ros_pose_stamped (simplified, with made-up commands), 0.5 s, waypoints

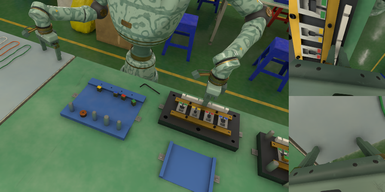R 359 -310 13, 0 0 -100, 0 -100 0, 110. L 158 457 51, 1 -1 -100, -96 -28 0, 12. Base. Camera 794 529 644, -59 -35 -73, -60 80 11
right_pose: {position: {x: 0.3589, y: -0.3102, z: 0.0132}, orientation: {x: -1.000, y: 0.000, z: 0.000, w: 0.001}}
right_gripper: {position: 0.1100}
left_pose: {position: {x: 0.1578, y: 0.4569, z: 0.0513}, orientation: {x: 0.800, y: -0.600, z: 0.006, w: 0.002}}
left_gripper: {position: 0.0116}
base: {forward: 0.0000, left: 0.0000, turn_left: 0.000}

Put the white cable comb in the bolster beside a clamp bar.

right_pose: {position: {x: 0.3590, y: -0.3101, z: 0.0135}, orientation: {x: -1.000, y: 0.000, z: 0.000, w: 0.000}}
left_pose: {position: {x: 0.1570, y: 0.4570, z: 0.0520}, orientation: {x: 0.800, y: -0.600, z: 0.000, w: 0.001}}
left_gripper: {position: 0.0216}
